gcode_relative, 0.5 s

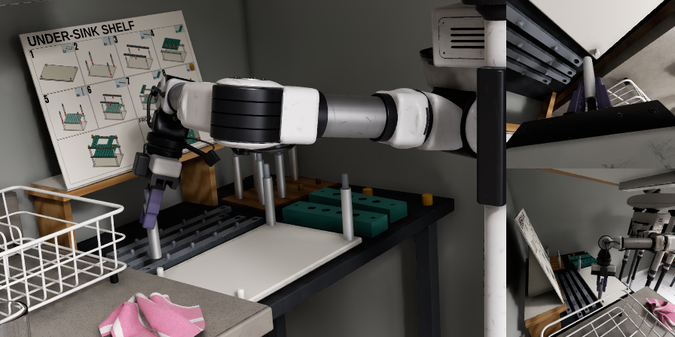R 746 213 975, 18 28 -94, -85 53 0, 18. Base. Camera -320 1098 1406, 65 -72 -25, -75 -65 -9

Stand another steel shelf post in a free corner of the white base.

G91 G1 X-11.6 Y19.2 Z-3.2 A0.1 B-0.1 C2.2 S0.2
